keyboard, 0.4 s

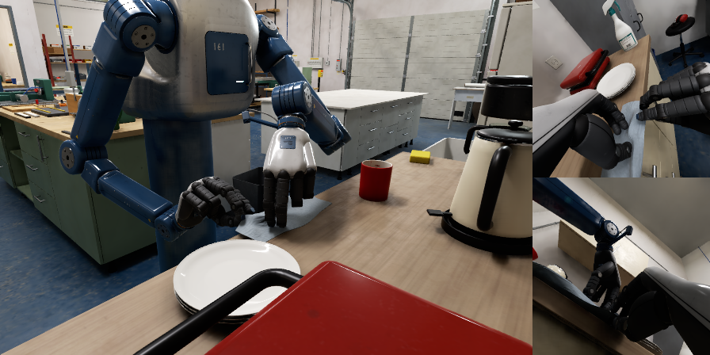R -53 321 675, 74 9 -67, 7 -100 -6, 1, tips 18 50 176, 36 74 179, 8 70 177, -14 58 81, -31 58 73. L 28 323 681, 0 100 -2, 11 2 99, 27, tips 21 -43 176, 33 -92 177, 9 -91 178, -14 -58 92, -30 -56 83. Camera 344, 0 32 95, 100 0 0

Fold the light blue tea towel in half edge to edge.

R> a11 f5 w10 k1 x1 thumb -1 1 0 middle 0 -1 0 ring 0 2 -1 little 0 1 -1 L> a5 w5 z3
